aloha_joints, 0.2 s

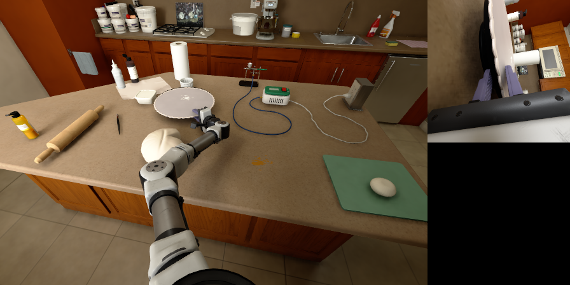R joints -30 76 95 65 4 -69 -8, 1046 91 961, 81 56 -17, 13 11 98, 26. Torso joints 680. Base. Head 0 42. Camera 254 0 1479, 74 0 -67, 0 -100 0
[-0.530, 1.324, 1.653, 1.131, 0.071, -1.209, -0.139, 0.23, 0.680, 0.000, 0.000, 0.000, 0.000, 0.732]

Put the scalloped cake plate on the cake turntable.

[-0.533, 1.324, 1.649, 1.140, 0.067, -1.212, -0.139, 0.45, 0.681, 0.000, 0.000, 0.000, -0.001, 0.732]
